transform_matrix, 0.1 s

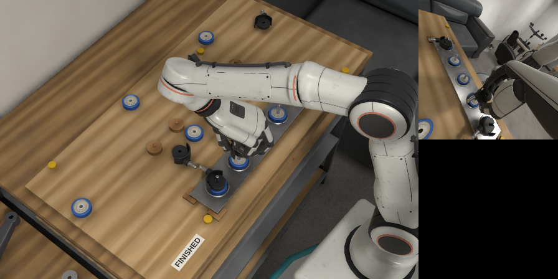R 465 64 115, 0 0 -100, -77 -64 0, 41, tips 21 34 177, 34 96 178, 9 97 178, -14 61 79, -31 59 72. Base. Camera 5 650 1190, 40 -41 -82, -72 -69 -1
matrix: 0.639 -0.769 -0.004 0.465 -0.769 -0.639 0.002 0.064 -0.004 0.002 -1.000 0.115; gripper: 0.041; thumb: 0.021 0.034 0.177; index: 0.034 0.096 0.178; middle: 0.009 0.097 0.178; ring: -0.014 0.061 0.079; little: -0.031 0.059 0.072
base: 0.000 0.000 0.000

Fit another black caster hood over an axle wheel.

matrix: 0.640 -0.768 0.000 0.474 -0.768 -0.640 0.002 0.062 -0.002 -0.001 -1.000 0.109; gripper: 0.027; thumb: 0.022 0.048 0.174; index: 0.032 0.090 0.177; middle: 0.009 0.089 0.175; little: -0.030 0.059 0.073
